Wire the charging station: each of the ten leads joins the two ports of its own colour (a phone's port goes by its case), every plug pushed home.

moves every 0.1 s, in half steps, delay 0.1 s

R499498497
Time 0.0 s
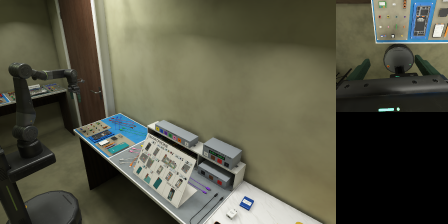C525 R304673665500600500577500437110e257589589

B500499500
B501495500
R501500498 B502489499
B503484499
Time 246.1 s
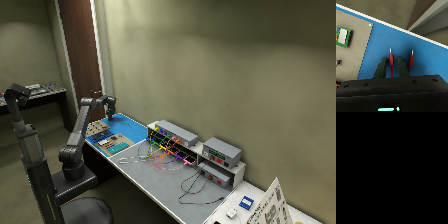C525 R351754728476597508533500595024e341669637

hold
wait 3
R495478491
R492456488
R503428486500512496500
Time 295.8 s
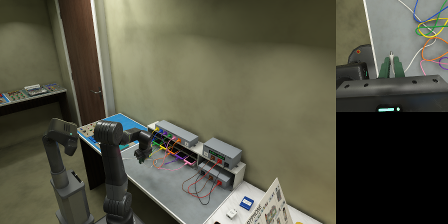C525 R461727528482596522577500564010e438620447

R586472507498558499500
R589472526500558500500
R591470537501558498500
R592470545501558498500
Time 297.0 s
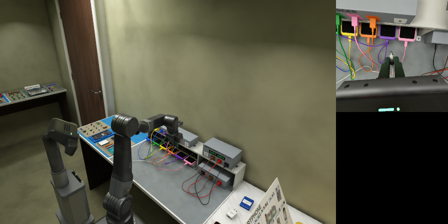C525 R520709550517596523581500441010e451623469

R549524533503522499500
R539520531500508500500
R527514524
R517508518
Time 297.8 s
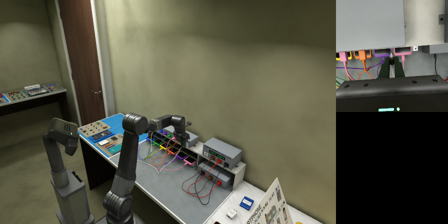C525 R532715560520596521572500430010e461629483

hold
hold
R496498498
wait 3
R501498498
R504498500501502498500
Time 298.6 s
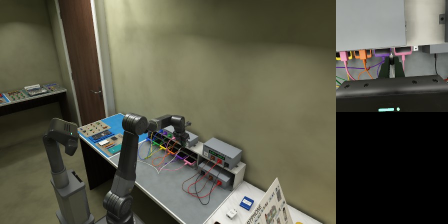C525 R532715560520596521572500431010e461629483

R507500503
R507500505
R507498505
R505496504
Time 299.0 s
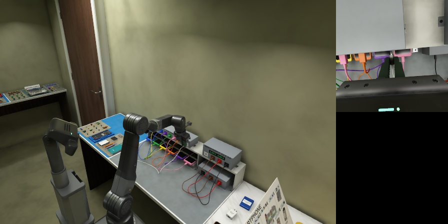C525 R533716561521596521571500430010e462630484

R505498504
R507498505
R508498508
R510498508503500499500
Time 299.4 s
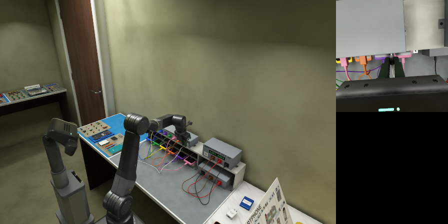C525 R534716562520596520571500430010e463630486

R511498509
R514498512
R516498513
R516498513
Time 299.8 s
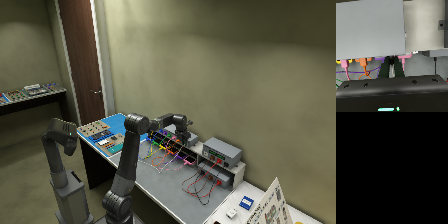C525 R535715563519596520572500430010e464631487

R515498515
R502502501500500500500
R504500502503500497500
hold
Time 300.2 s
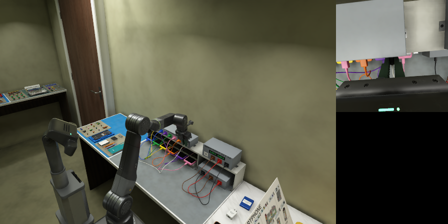C525 R535715563518596519572500430010e464632488

R504500502
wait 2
R504500502503500497500
R503500499
R501498498503500497500
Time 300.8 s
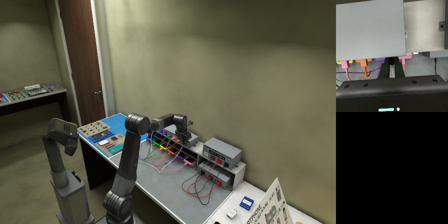C525 R535715563519596520572500430010e464631487

hold
hold
R501498498501500498514
hold
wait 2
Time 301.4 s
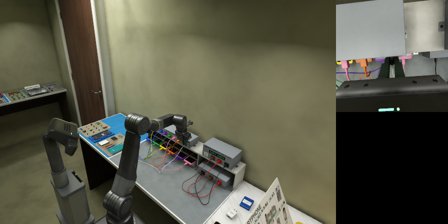C525 R535716563520596521572500430010e463631486

hold
hold
hold
hold
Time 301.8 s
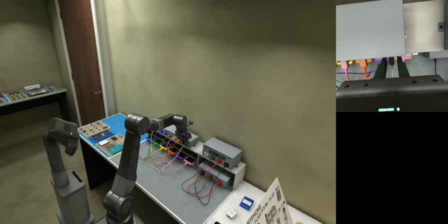C525 R535715563520596521572500430024e463631486

R489484489
R477470482500498500500
R456464482500484500500
R434470488500466500500
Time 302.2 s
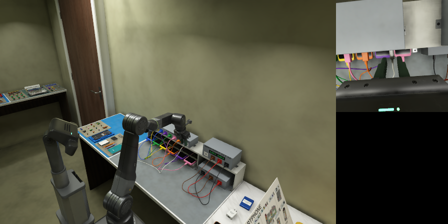C525 R532711561520596522573500432024e461629483

R417482496500452500500
R412494505499446502500
R410498508497442501500
R410500508497442501500
